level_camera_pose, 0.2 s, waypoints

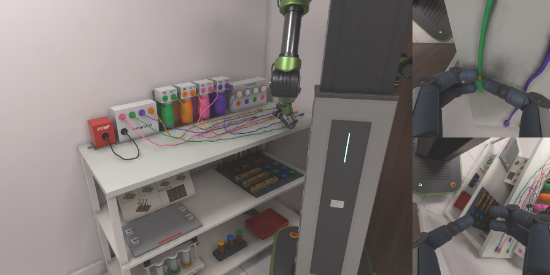R 675 441 1223, -64 77 7, -76 -64 12, 22, tips 0 -20 129, 12 19 131, -12 19 130. L 419 588 1454, 26 96 10, -47 3 88, 5, tips 0 10 126, 12 -12 130, -12 -12 131. Base. Camera 591, -1 40 92, 100 4 0
R669610556436577507424436512022t500500500i500500500m500500500 L605647614526596510453503588005t500500500i500500500m500500500 B500500500

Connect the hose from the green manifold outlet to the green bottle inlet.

Rm500501500 L605647614526596510453503588000t500487492i500512493m500513492
